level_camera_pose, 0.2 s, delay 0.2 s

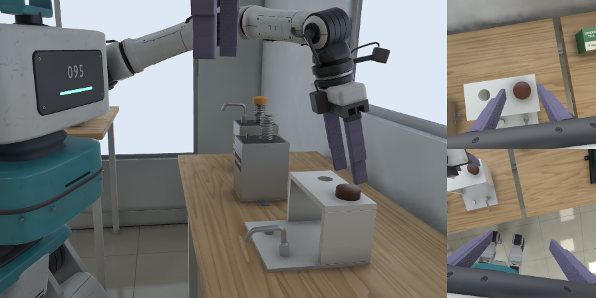R -6 2 506, 0 100 0, -20 0 -98, 128. L 238 220 708, 25 97 4, 16 0 -99, 70. Base. Camera 1159, 0 25 97, 100 -2 0
R498501377500600500480500402128 L560555427525597504516500401070 B500500500

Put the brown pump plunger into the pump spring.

L560562427525597504516500401070
